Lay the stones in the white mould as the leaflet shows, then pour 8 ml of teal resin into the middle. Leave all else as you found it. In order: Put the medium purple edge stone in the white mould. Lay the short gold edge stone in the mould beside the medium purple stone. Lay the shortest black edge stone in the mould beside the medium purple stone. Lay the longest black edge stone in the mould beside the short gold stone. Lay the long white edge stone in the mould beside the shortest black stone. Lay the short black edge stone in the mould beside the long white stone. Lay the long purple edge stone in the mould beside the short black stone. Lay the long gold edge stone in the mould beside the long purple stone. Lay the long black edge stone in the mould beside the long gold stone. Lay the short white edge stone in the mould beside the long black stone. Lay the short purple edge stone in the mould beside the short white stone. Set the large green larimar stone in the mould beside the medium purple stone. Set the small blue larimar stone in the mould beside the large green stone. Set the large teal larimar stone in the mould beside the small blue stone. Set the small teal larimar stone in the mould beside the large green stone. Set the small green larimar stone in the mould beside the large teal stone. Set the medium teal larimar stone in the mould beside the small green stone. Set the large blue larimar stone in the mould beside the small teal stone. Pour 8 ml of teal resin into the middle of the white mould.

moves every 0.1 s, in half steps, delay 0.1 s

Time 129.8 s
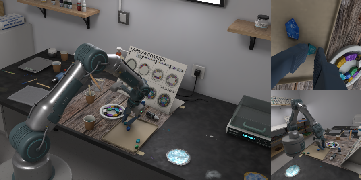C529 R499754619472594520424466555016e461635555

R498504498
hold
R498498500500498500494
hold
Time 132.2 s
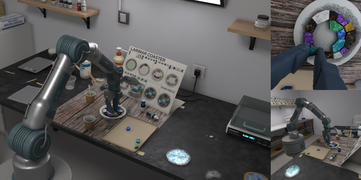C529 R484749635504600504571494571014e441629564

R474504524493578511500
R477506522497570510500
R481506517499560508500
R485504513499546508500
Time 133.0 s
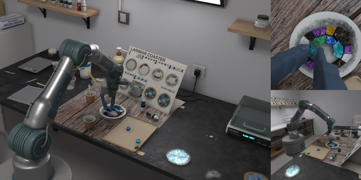C529 R477752642493600500600507500014e443636572

hold
hold
R498498498500500500500
hold
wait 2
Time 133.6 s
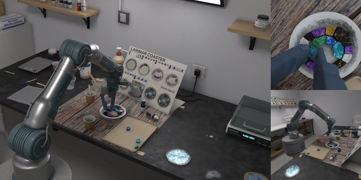C529 R477752642493600500600507499014e443637572

hold
R500498496499502480500
R502498496500504464500
R498496500500502472500
R498498500501500488500
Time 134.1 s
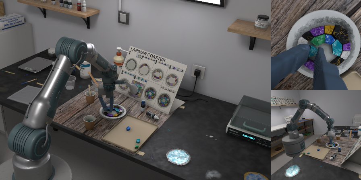C529 R478752642508600500600492497014e439634572

R500502500500500498500
R500502498
hold
R498500498500500500514
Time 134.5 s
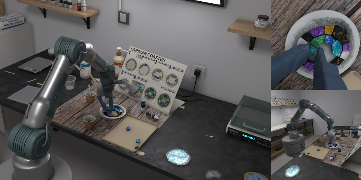C529 R478753642510599499599490498014e437634572

R498498500500500500503
R498496500
R498484498
R500474496
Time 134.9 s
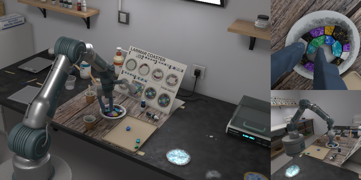C529 R478753642510599499599490498017e437634572

R507476482502494498500
R514484465502486496505
R524488442500476494500
R535488426500468494500
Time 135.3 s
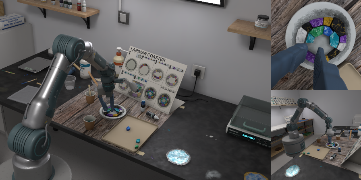C529 R480749637512599501599488505021e437630568

R542490407501462492500
R547490397503458490500
R549492393503456490500
R549494393503454492500
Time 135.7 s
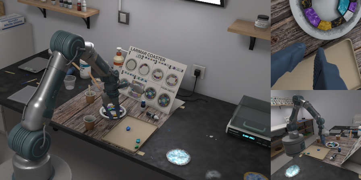C529 R490747617518598507592481534022e438622555

R549498393503454492500
R547500393505456492500
R544500401505460492500
R540500409506462494500
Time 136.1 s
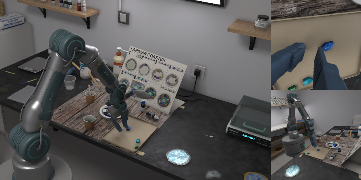C529 R501748593520596517575474561022e441616540

R537504417506464494500
R537504421506466494500
R530506432504472496500
R523506448502478498500
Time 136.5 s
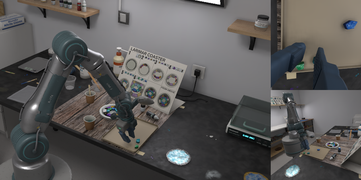C529 R510749576519595527555467577022e445614530

R512506465502484498500
R507502480502490498500
R501500488
hold
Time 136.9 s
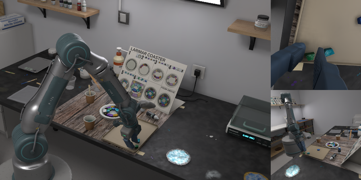C529 R513750569517594530547465581022e448615526

hold
hold
R504502506
R511506511
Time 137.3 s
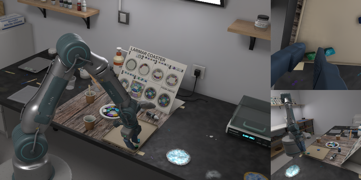C529 R513750569517594530547466581022e448615525

R507510508
R500510502
R498508498500502498500
R500510498
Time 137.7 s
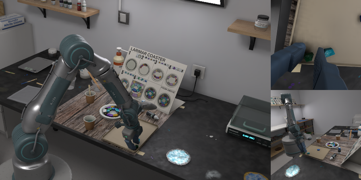C529 R514753570517594530547466581022e451616527

R498508498
R498504498
R498500498
R498500500500500500496
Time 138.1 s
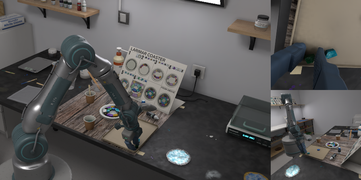C529 R514755570518594529547466581021e452617528

hold
hold
hold
R498496500
R498484498
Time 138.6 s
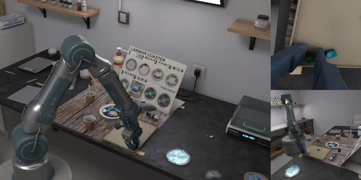C529 R514755570518594529547466581019e452617528

R498470500500498500500
R495472508500488500500
R491484521498474500500
R484490533496458502500
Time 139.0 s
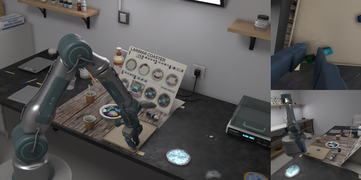C529 R514751571516594530544466583019e450616527

R479490543496444502500
R476490554496432502500
R474492562494424500500
R472494564494420500500
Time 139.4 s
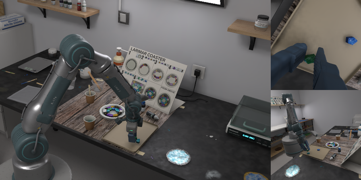C529 R510749581503595530508470595019e452617531

R470494564494420500500
R472494564496420500500
R470494564496420498500
R470496564496422496500
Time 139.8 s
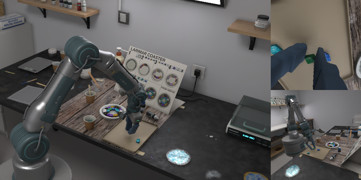C529 R505748595488597521451475584019e454622540

R470498564498422496500
R472500564498420496500
R472500564498420496500
R472500564500422494500
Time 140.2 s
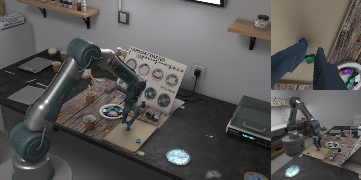C529 R499748609482598508411480541019e454628552

R472500564502422494500
R472502564502422494500
R472504562502422494500
R476504556504430494500
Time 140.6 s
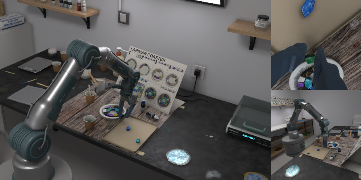C529 R493749624485599497403485483019e452634563

R479504547504442496500
R484504535502458498500
R488504525502470498500
R491502515502480498500
